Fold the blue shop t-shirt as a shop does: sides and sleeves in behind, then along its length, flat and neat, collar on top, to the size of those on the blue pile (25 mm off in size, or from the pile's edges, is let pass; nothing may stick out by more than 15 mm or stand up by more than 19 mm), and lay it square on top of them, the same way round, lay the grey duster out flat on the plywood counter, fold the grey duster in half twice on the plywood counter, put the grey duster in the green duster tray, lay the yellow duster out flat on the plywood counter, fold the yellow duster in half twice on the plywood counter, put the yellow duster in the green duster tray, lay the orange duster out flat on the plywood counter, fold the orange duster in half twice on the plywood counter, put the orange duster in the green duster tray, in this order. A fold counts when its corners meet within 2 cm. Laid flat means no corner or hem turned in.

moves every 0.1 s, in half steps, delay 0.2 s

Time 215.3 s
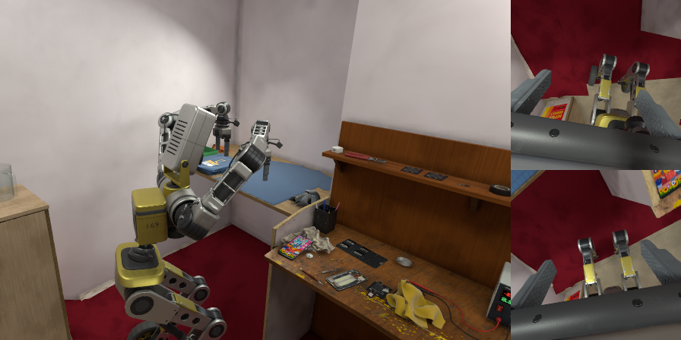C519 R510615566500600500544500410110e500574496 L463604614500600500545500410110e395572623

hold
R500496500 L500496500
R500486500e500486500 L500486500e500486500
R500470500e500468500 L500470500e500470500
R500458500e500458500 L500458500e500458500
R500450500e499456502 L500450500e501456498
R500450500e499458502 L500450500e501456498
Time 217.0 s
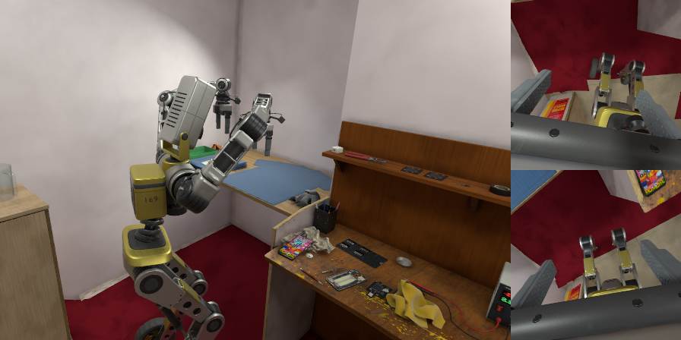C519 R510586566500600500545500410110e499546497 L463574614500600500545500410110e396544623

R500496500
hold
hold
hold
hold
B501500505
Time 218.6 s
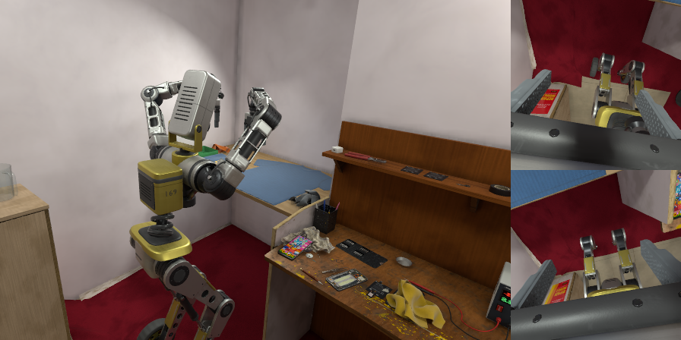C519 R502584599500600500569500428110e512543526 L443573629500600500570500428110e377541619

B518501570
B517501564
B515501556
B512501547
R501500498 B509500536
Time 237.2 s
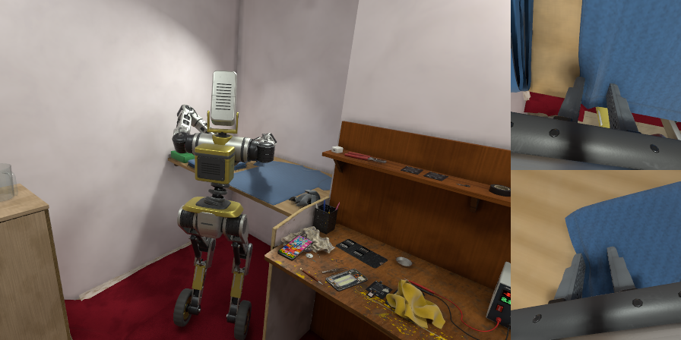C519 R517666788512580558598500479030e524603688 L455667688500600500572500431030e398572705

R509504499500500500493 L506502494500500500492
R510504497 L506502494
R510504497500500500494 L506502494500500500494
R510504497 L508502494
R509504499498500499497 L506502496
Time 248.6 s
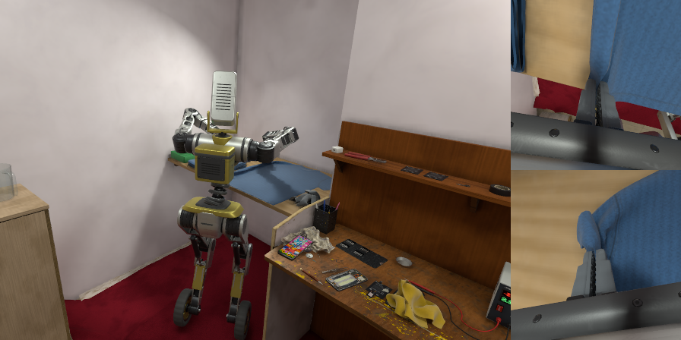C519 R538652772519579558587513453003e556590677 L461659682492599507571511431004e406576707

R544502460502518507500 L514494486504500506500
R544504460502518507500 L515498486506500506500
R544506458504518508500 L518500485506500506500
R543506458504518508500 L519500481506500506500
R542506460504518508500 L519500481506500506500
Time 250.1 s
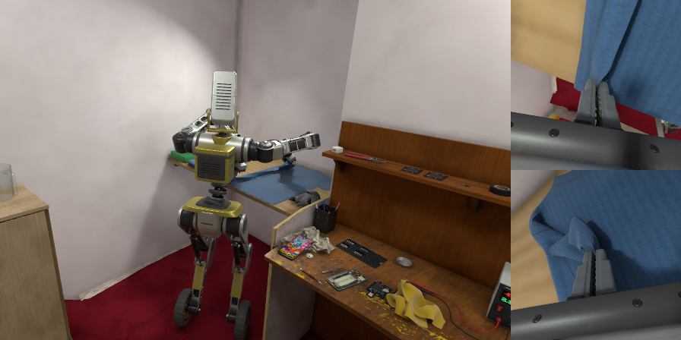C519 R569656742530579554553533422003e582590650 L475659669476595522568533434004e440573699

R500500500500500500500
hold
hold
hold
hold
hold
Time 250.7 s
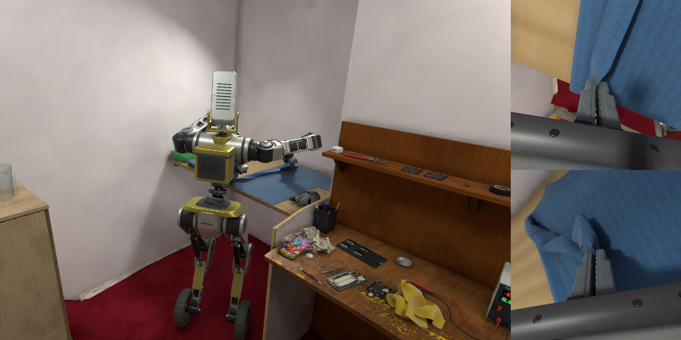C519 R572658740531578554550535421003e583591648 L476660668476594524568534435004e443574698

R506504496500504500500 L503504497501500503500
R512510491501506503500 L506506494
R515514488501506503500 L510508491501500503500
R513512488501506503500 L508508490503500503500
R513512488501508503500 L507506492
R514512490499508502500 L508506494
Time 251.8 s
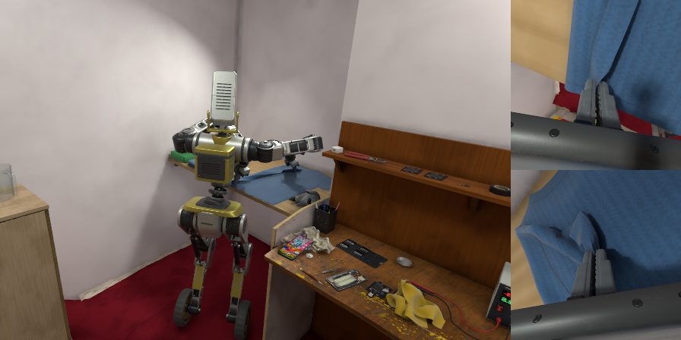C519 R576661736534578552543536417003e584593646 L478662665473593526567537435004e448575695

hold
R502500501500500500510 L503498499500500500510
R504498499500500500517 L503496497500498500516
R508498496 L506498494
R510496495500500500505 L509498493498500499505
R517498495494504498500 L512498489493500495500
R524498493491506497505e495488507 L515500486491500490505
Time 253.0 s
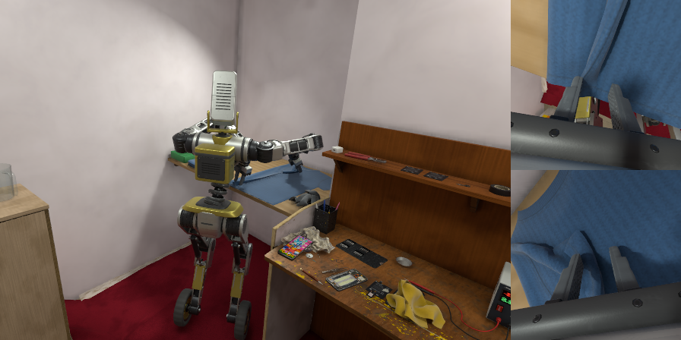C519 R584661734538582543539528412035e584591646 L484662660482597518570526433035e448577696

R530484487487508495503 L514486486484500484503
R530476487488508498500 L513472488485500482500
R528468487488508498504 L512462489485500482503
R527460484487508495500 L510458491486500485500
R523460483489506496500 L504472495491500490500
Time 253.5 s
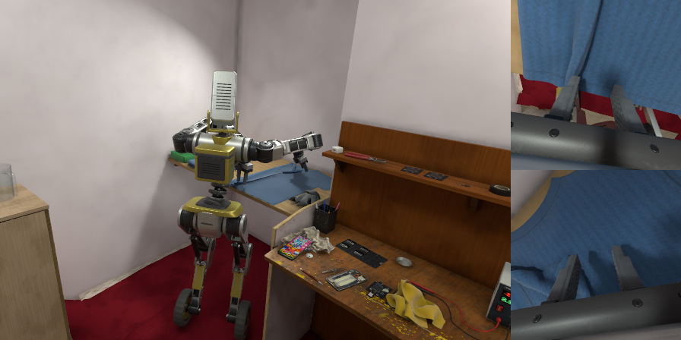C519 R593657731543585530533516407041e583589647 L488658656496600504572506431042e442578700

R514474490492504497500 L501490498
hold
hold
hold
R465502526503490503488 L488502521502500505489
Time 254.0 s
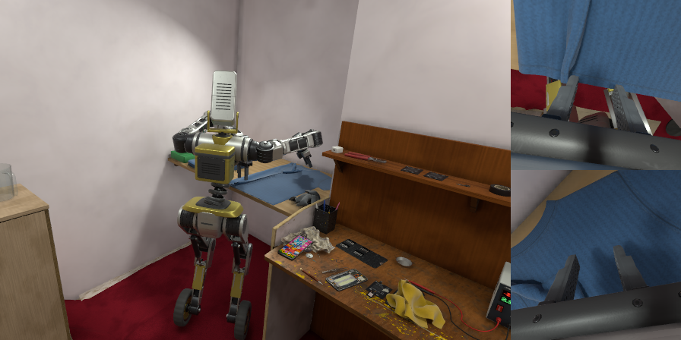C519 R598649728547586521529507404045e583586647 L490652654504600497572495431045e436577702

R433504551504480508477 L476506543507500509478
R422504557504476508500 L472508549507500509500
R431506550504478508489e478494532 L476510543507502509489
R440508544505478510500e482498526 L478512537509500510500
R448510539506476508489 L482512534509500510488
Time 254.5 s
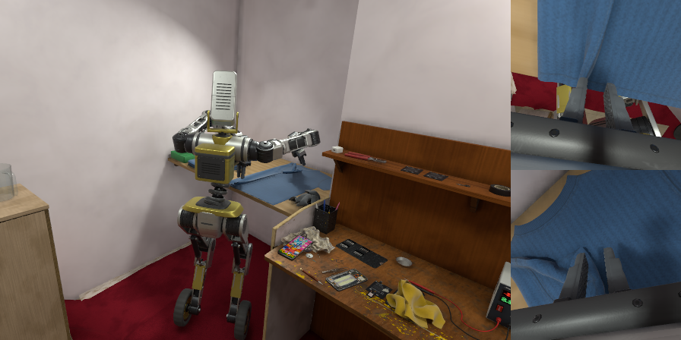C519 R587650736541587527539510409022e580587652 L486653662499600501572502431023e432577704

R460514528504476508500 L484512526509500510500
R470514519504478508500 L487514519508500507500
R480520510504486506500 L490518511505500504500
R487528506 L494522506
R490534505 L494526504
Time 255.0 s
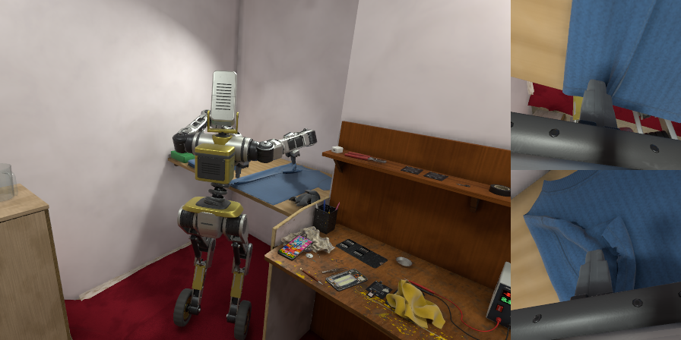C519 R574653745527589538557517419000e577588657 L481657670491599509571513431000e431576704

R492536504 L494526504
R494532500 L497522503
R496524499 L500516500
R501514492 L503510497
R507504486 L507504492
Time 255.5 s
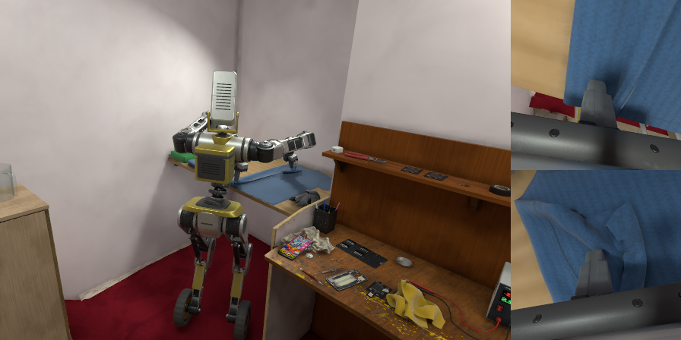C519 R571662747525588539558519421000e577592659 L480663671490599510571514431000e432580705

R517500476 L515500486
R524500468 L521500482
R531500460 L527502478e535498485
R535500455 L530500475
R538502452 L532500475
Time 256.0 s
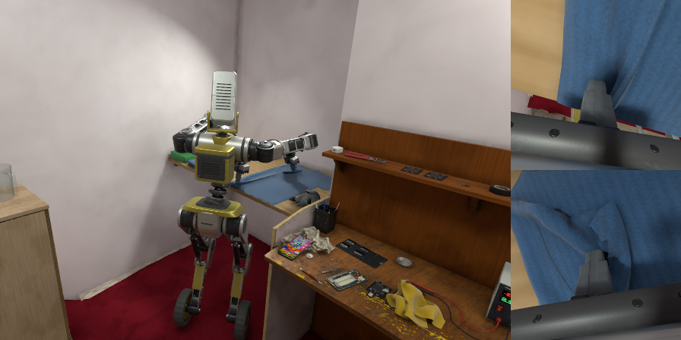C519 R574663741525588540558519421000e580592654 L483665668490599510571514431000e436581704

R540502453 L531500477
R539500455 L531500479
R535500455 L528500482
R529500461 L521500488
R524498468 L516498497
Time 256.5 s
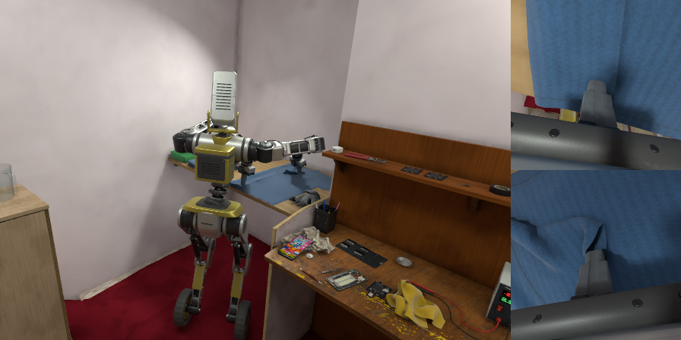C519 R584663729525588540558519421000e587593640 L491665662490599510571514431000e445582699

R518484474 L514488507
R514468479 L516472516
R510450484 L520456528
R507442487e502484482 L520450533
R503460492 L512466521
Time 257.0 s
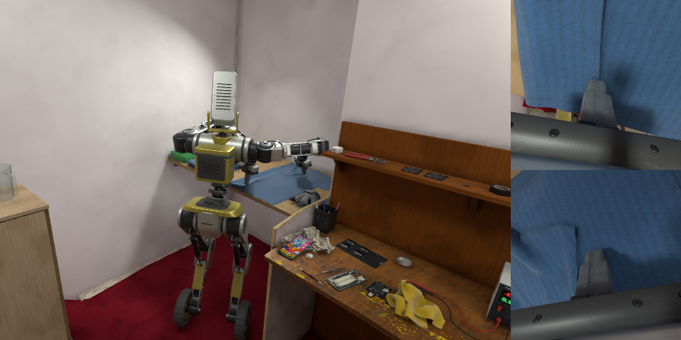C519 R590660720525588540558519421000e590594630 L496662662490599509571514431000e448582698

L504488508
hold
hold
R473486493494492500510 L487482529501494496510
R447472483487484500500 L474464561503490491513
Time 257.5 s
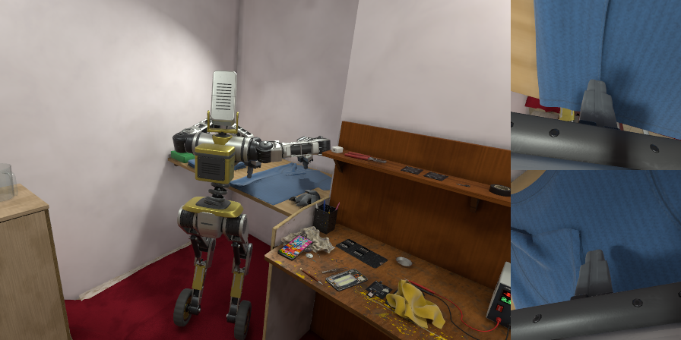C519 R591652719525588540558519421000e590591627 L499655667490599509571514431000e446579698

R433466480485480499500 L468456573504488489500
R433468480487480502506 L466458571504488489506
R433470480487480502500 L468462572503486491500e423476515
R432472482487480502505 L466464571501486490507
R430476482485480501500 L465468570504488489500
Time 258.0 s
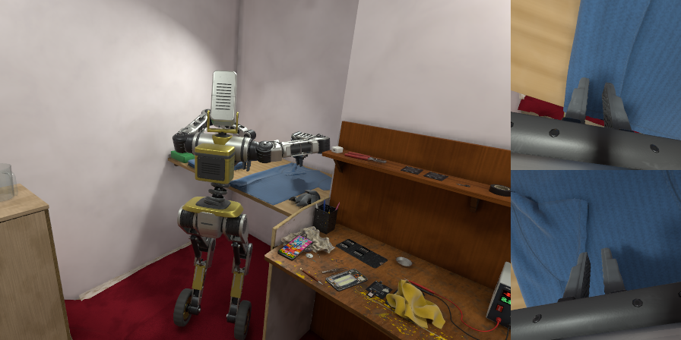C519 R578645715520592534568512428016e590589628 L493646681497599511578510438019e430575704

R428478481485480499506e489474526 L465474570504488489506
R424480480487480500500e486472527 L463480570504486489500
R424484480487480502505e486476529 L461486569503486491500
R424490480485480501500e484478534 L460490566505486493500
R422494481487480502500e480478539 L461494567508486496500
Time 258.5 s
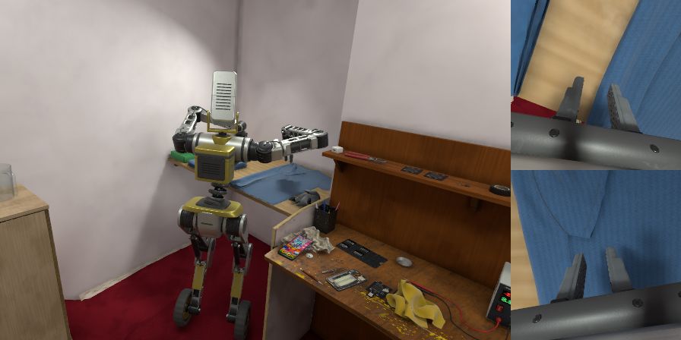C519 R558639710514596526581504441027e587583634 L483638700506599514585502448032e410572706

R420498480489482500500 L460496566509486499500
R418500479491480501500 L460496566509486499500
R417500481493480502500 L457496568507486498500
R416502481493480502500 L457496568507486498500
R414502480493480502500e465480545 L458496566507486498500
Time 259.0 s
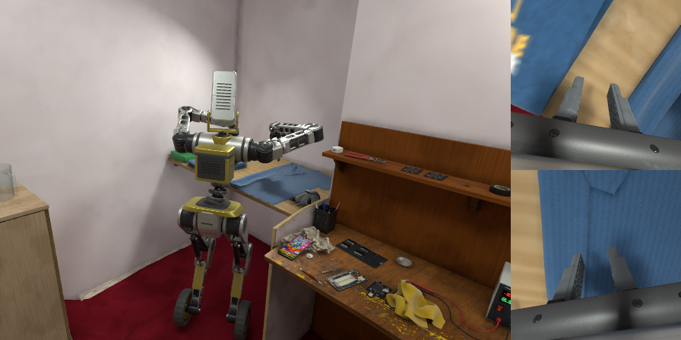C519 R537637704510598517591498457032e582578644 L473636719508597521592501460032e397574706

R412502479495480502500e458478547 L458498566509486499500
R411500481495480502500e455482550 L456496565509486499500
R409502481493480502500e449484554 L456496565509488499500
R407502482493480502500e443486554 L453498566507488498500
R405502481493482502500e434488553 L453498566507486498500
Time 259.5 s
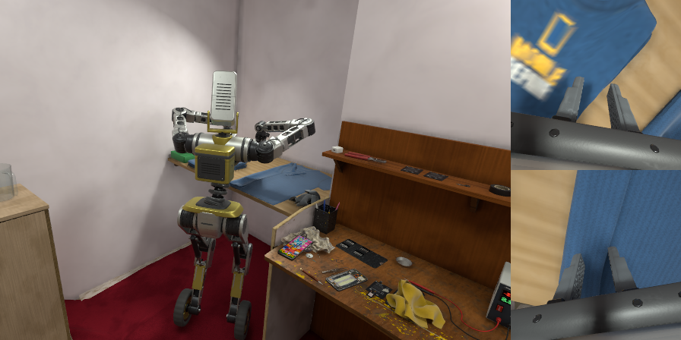C519 R513637699506599513597498475032e572572657 L461635737506596529596502472032e388576704

R403502480493480502500e431490552 L454498564509486499500
R403504480493480502500e425494550 L452498564509486499500
R402504482495480502500e420498546 L450500563508486496500
R400504482495480502500e418500541 L449500565508486496500
R397504480493480502500e410504538 L450498563509486499500
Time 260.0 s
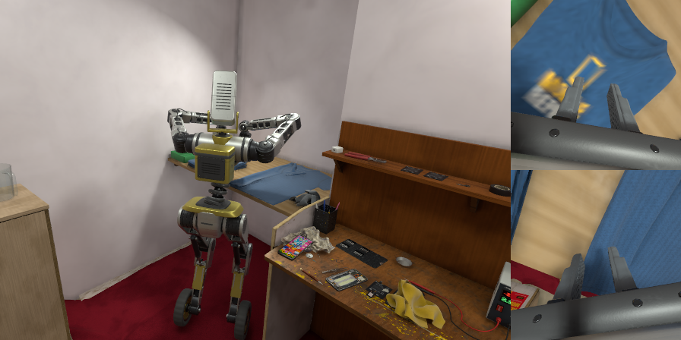C519 R487638694503600507600497494032e553569672 L449635755504593536599502485032e382578703

R397506480493480502500e408508533 L454498558509488499500
R394508482495480502500e406510526 L470500536504492499500
R400506482495482502500
R438504489 L500500500
R480502497499496502500
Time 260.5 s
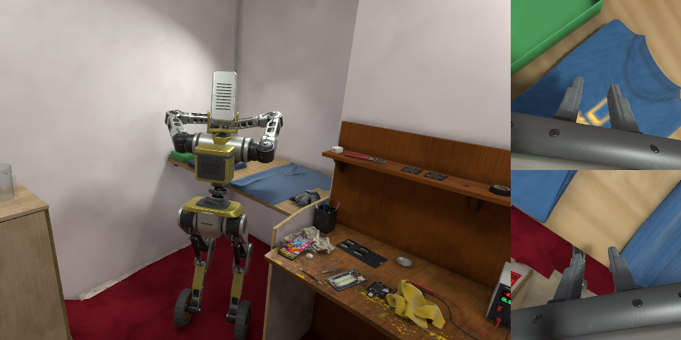C519 R459639690501600502599499513032e528570682 L437635770501591542600500496032e379581703

hold
hold
hold
hold
B500500498
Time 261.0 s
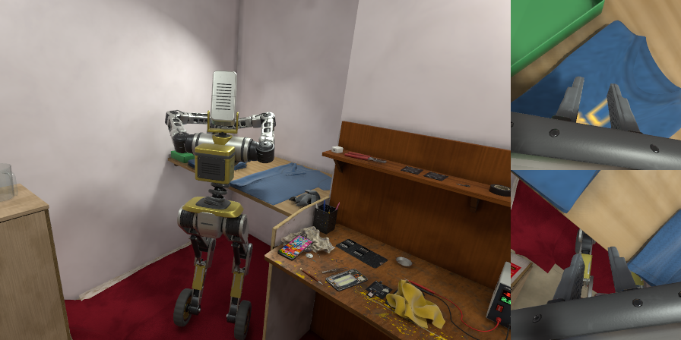C519 R451640688500600500598500518032e521572683 L437635770501591542600500496032e379581703

B500500490
B500500480
L502500501 B500500469
R502500501 B500500459
L503500499 B500500450
L504500499 B500500442
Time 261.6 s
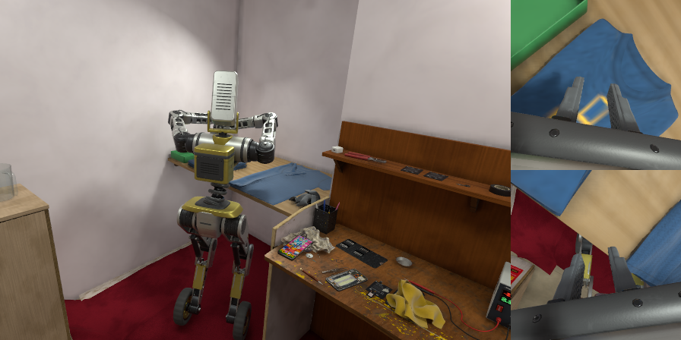C519 R455640689500600500599500512032e525572680 L445634771504591542600500491032e384581707

B500500435
B500500430
R501500498 B500500426
B500500422
R502500501500502500500 B500500421
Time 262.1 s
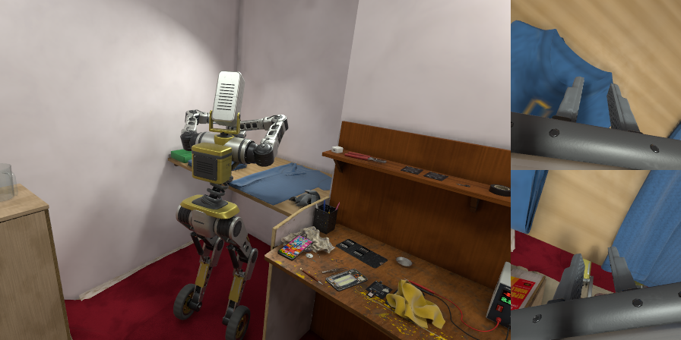C519 R472640688500600500599500490032e539572663 L482635770513591540595500468032e408581722

B500500421
R500500500 B500500423
B500500426
B500500430
B500500436
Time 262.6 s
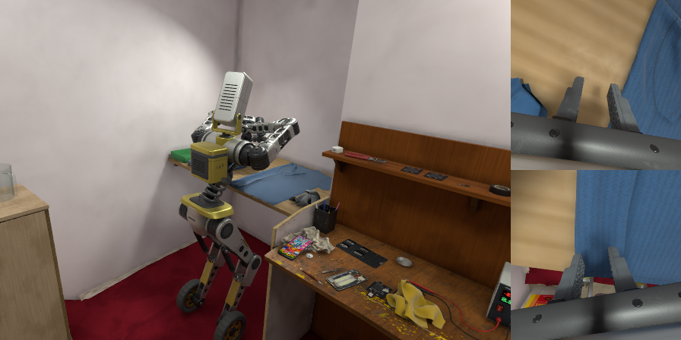C519 R494640681500600500592500460032e550572638 L527635757524591534581501442032e442581733

B500500443
B500500451
B500500460
L497500501 B500500470
R497500501 B500500481
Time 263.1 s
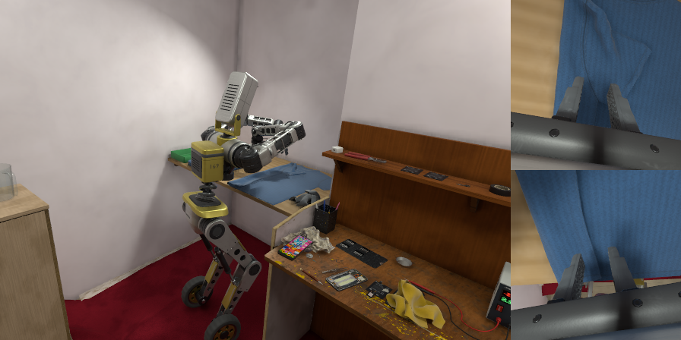C519 R509640671500600500579500439032e553572614 L560635736531591527565501424032e473581733

B500500491
R499500502500498500500 L499500502
B500500499
B500500497
L500500500 B500500495
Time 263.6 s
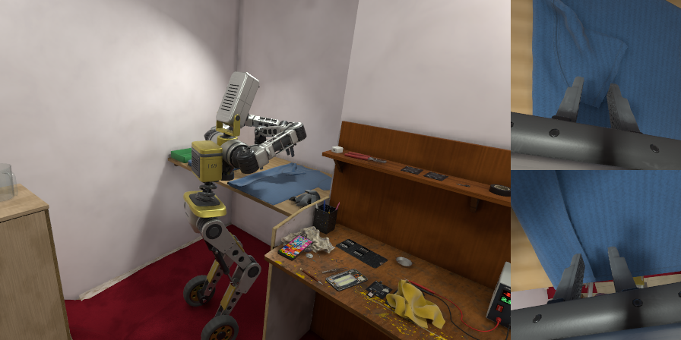C519 R512640668500600500576500435032e553572611 L566634731533591526561501421032e477581733

B500500493
B500500492
B500500491
B500500490
B500500488
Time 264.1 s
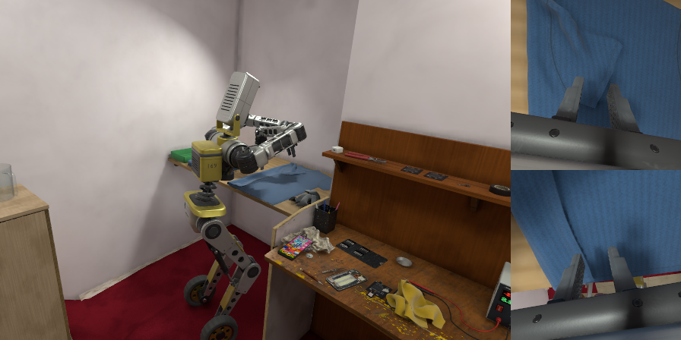C519 R513640667500600500575500434032e553572609 L568634729533591525559500419032e480581733

B500500487
B500500486
B500500485
B500500484
B500500484
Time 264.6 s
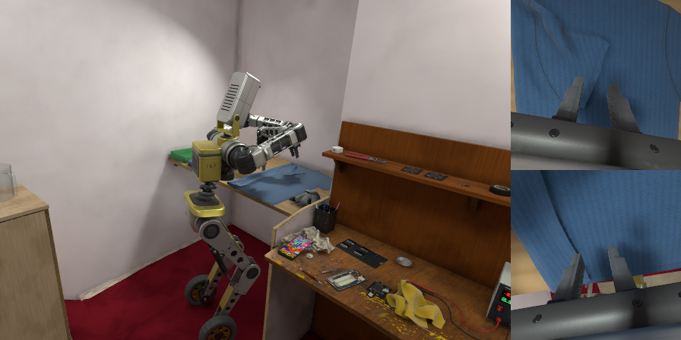C519 R515640665500600500572500431032e553572605 L573634724535591524555501417032e485581732

B500500484
B500500483
B500500482
B500500482
B500500483
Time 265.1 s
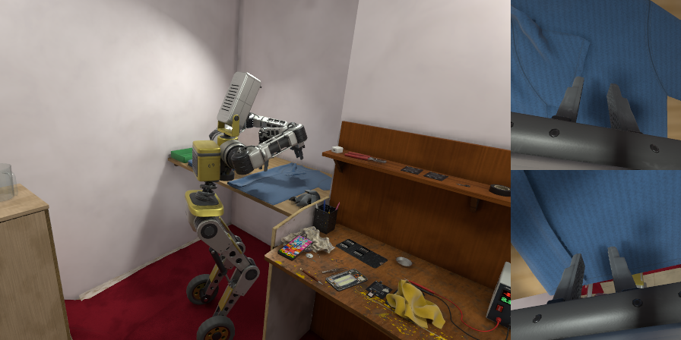C519 R519640661500600500568500426032e552572599 L580634717536591521550501414032e492581730

B500500483
B500500483
B500500483
B500500483
B500500484
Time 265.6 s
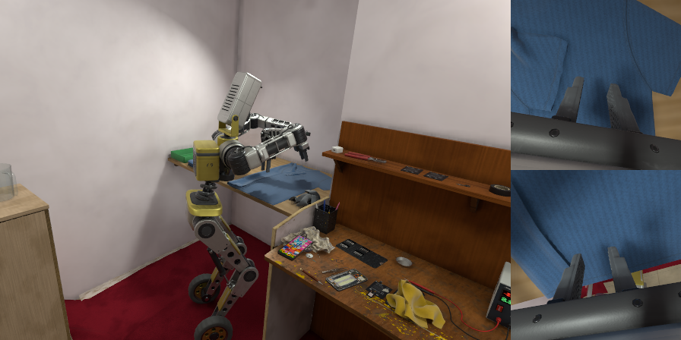C519 R522640657500600500563500422032e551572593 L587634709537591519544501410032e500581727

B500500485
B500500486
B500500487
B500500488
B500500490
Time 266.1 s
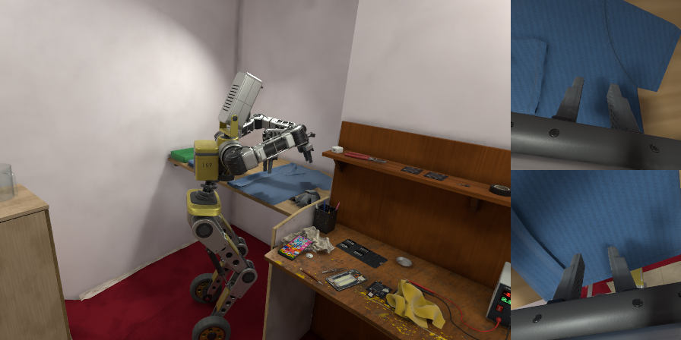C519 R524640654500600500558500418032e550572588 L592634701538591517539501408032e507581725

B500500491
B500500492
B500500493
B500500495
B500500496
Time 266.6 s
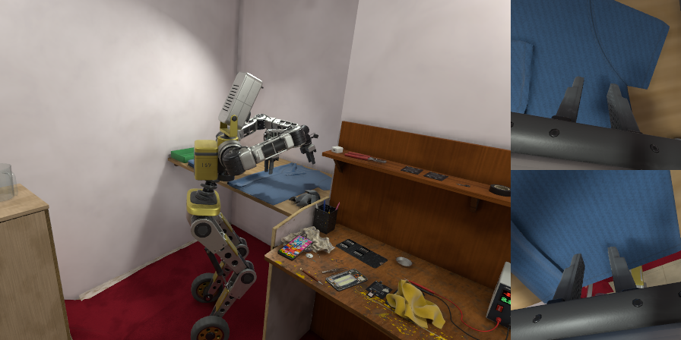C519 R526640651500600500555500416032e548572584 L596634696539591515535501406032e511581723

hold
hold
hold
hold
hold
hold
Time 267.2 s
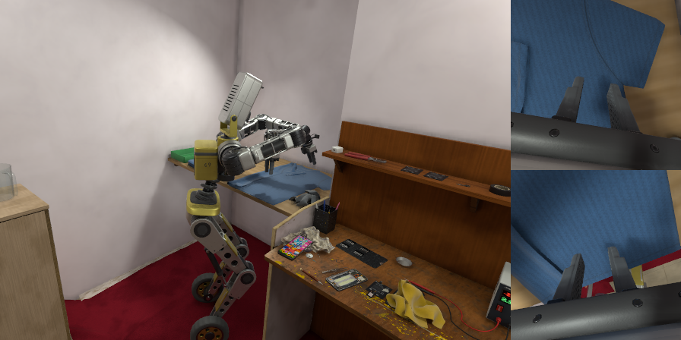C519 R526640650500600500554500416032e548572583 L597634694539591515534500406032e512581722

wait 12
R504510482500496500500 L520512492501502496500
R507522462500494500500 L540526484503502492500
R510526453500492500500 L547532481503504492500
R510526455500492500500 L545530482503504492500
R509524457500492500500 L544530484503504491500
R512524455500492500500 L547530483503504491500
